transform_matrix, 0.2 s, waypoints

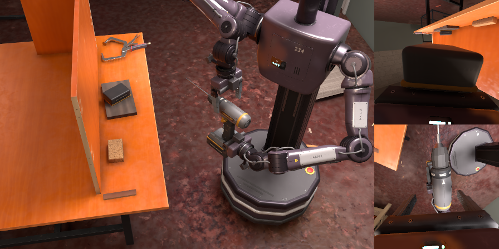R 412 -93 382, 3 17 -99, -98 21 0, 102. L 406 -117 203, -20 -98 -3, 97 -20 11, 62. Camera 1380 408 1423, -56 -39 -73, -58 81 1
right matrix: -0.207 -0.978 0.032 0.412 -0.964 0.210 0.166 -0.093 -0.169 0.003 -0.986 0.382; gripper: 0.102
left matrix: 0.115 0.974 -0.196 0.406 0.003 -0.198 -0.980 -0.117 -0.993 0.112 -0.026 0.203; gripper: 0.062

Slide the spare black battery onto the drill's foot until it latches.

right matrix: -0.207 -0.978 0.033 0.411 -0.964 0.210 0.166 -0.092 -0.169 0.003 -0.986 0.352
left matrix: 0.006 0.978 -0.208 0.405 0.027 -0.208 -0.978 -0.117 -1.000 0.001 -0.028 0.205; gripper: 0.052
